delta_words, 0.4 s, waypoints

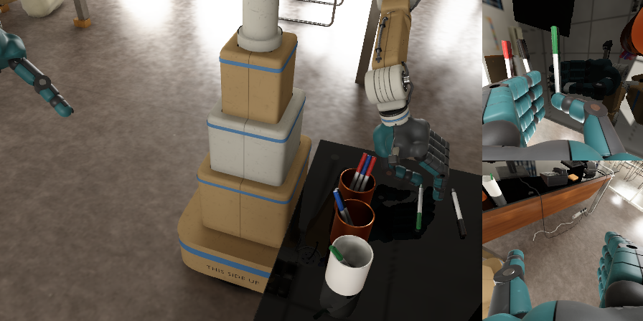R -449 496 675, 33 64 -70, -85 -13 -52, 156, tips 0 -96 181, 43 93 184, 14 93 184, -14 93 184, -43 93 184. L 408 720 715, 41 90 -17, -84 44 32, 19, tips 0 -8 167, 43 -53 184, 14 -53 184, -14 -53 184, -43 -53 184. Camera 744, 0 68 74, 100 0 0

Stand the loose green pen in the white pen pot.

R right 0 tipaway 0 L left 5 away 2 tipaway 0 close 3t500497498i500500500m500500500r500500500l500500500
